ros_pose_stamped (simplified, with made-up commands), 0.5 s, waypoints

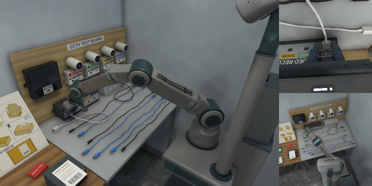R 745 291 54, 47 1 -88, -3 100 -1, 34. Base. Camera -84 785 717, 49 -71 -51, -81 -59 3
pose: {position: {x: 0.7454, y: 0.2911, z: 0.0537}, orientation: {x: -0.015, y: 0.970, z: -0.001, w: 0.242}}
gripper: {position: 0.0337}
base: {forward: 0.0000, left: 0.0000, turn_left: 0.000}

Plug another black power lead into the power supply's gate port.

pose: {position: {x: 0.7307, y: 0.2013, z: 0.0718}, orientation: {x: 0.103, y: 0.975, z: -0.023, w: 0.195}}
base: {forward: -0.0001, left: 0.0000, turn_left: 0.001}
